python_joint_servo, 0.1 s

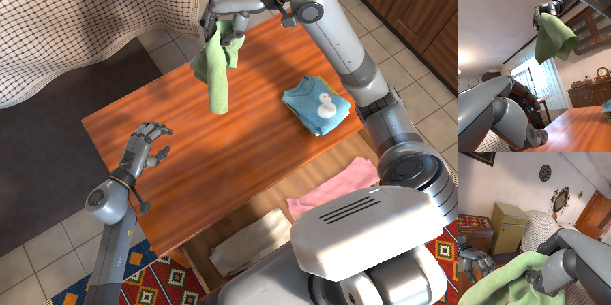R joints 36 37 0 121 74 -90 13, 544 -121 1194, 0 37 -93, 72 65 26, 0, tips 19 41 121, 24 57 125, 6 55 124, -13 49 121. L joints 9 45 -40 95 -24 28 82, 526 61 930, 20 -77 -61, -56 42 -71, 33, tips 17 -22 123, 26 -71 124, 6 -72 124, -15 -72 121. Torso joints 694. Base. Camera 110 117 1834, 31 -18 -93, -53 -85 -1
right.servo_j([0.635, 0.643, -0.007, 2.115, 1.298, -1.569, 0.229])
right.gripper.move(0.000)
right.move_thumb(0.019, 0.041, 0.121)
right.move_index(0.024, 0.057, 0.125)
right.move_middle(0.006, 0.055, 0.124)
right.move_ring(-0.013, 0.049, 0.121)
left.servo_j([0.162, 0.794, -0.696, 1.649, -0.419, 0.495, 1.430])
left.gripper.move(0.033)
left.move_thumb(0.017, -0.022, 0.123)
left.move_index(0.026, -0.071, 0.124)
left.move_middle(0.006, -0.072, 0.124)
left.move_ring(-0.015, -0.072, 0.121)
torso.move(0.694)
base.move(0.000, 0.000, 0.000)

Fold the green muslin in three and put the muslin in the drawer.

right.servo_j([0.650, 0.636, 0.004, 2.081, 1.368, -1.584, 0.135])
right.move_thumb(0.021, 0.066, 0.109)
right.move_index(0.022, 0.035, 0.115)
right.move_middle(0.006, 0.045, 0.119)
left.servo_j([0.208, 0.868, -0.745, 1.667, -0.389, 0.487, 1.560])
